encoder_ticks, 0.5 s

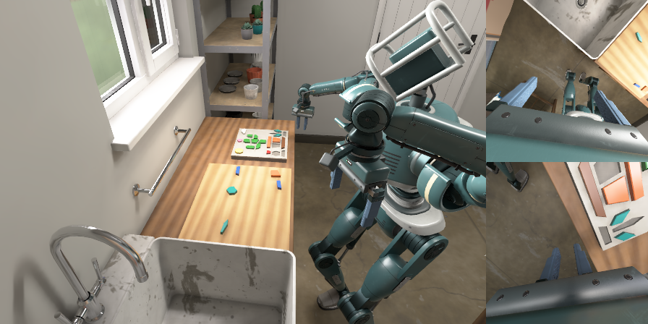R joints 91 136 -109 93 -92 72 -92, 40 -666 99, -1 -1 -100, 77 -64 0, 27. L joints 149 48 -119 102 -50 100 -132, 381 239 451, 0 0 -100, 0 -100 0, 110. Torso joints 406. Base. Camera 713 625 887, -20 -79 -58, -96 27 -3
3086,3590,808,3107,996,2868,997,27,3743,2591,690,3213,1473,3183,545,110,406,0,0,2048

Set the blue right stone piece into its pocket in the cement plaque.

3077,3573,790,3214,962,2849,1087,30,3742,2592,689,3215,1472,3181,546,110,408,0,0,2048
